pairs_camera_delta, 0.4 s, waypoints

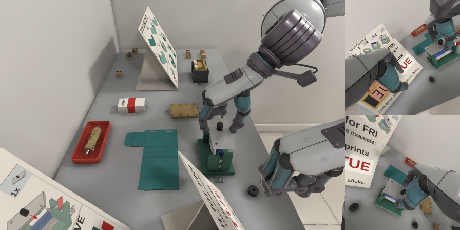R 123 33 530, 1 78 63, -100 1 0, 32, tips 22 22 153, 22 92 155, 9 56 78. L 200 128 348, 0 78 63, 100 0 0, 19, tips 21 -31 153, 22 -86 155, 9 -54 92. Camera 482, -1 -78 -63

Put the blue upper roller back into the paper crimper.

R: position x=+0 y=+2 z=-1 rotation rx=+0.4 ry=+0.2 rz=-0.6 grip=-15 thumb thumb_x=+1 thumb_y=+21 thumb_z=-4 index index_x=+3 index_y=-20 index_z=-4 middle middle_x=+0 middle_y=+0 middle_z=+0 | L: position x=+0 y=+0 z=+0 grip=-1 thumb thumb_x=+0 thumb_y=+0 thumb_z=+0 index index_x=+0 index_y=+0 index_z=+0 middle middle_x=+0 middle_y=+0 middle_z=+0
